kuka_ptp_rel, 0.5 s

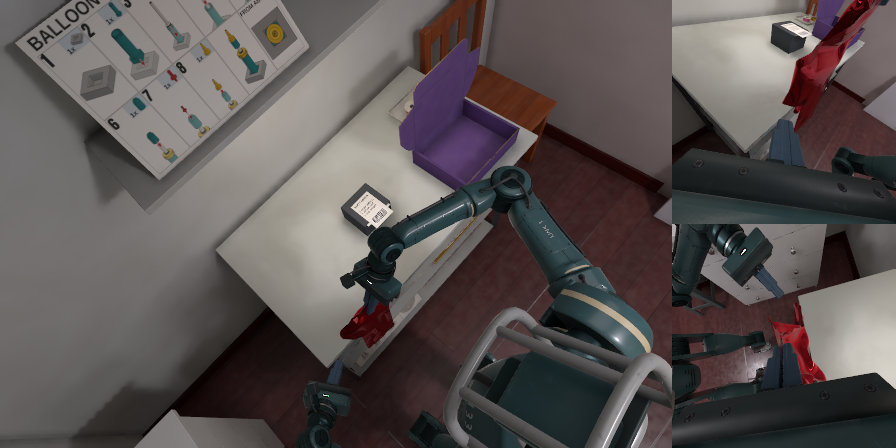R joints 88 30 -82 102 103 -70 -18, 426 11 242, -7 50 -86, 100 -2 -9, 2. L joints -3 13 10 121 64 -84 130, 418 168 114, 45 -72 -53, -85 -52 0, 0. Torso joints 381. Base. Camera 162 118 1247, 43 -19 -88, -71 -67 -20

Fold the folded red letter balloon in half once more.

R: PTP_REL {A1 0.06, A2 -4.41, A3 -0.15, A4 -13.86, A5 -0.80, A6 -0.39, A7 -11.29}
R: GRIP(0.0)
L: PTP_REL {A1 -0.05, A2 -0.01, A3 0.02, A4 -0.01, A5 0.01, A6 0.03, A7 -0.06}
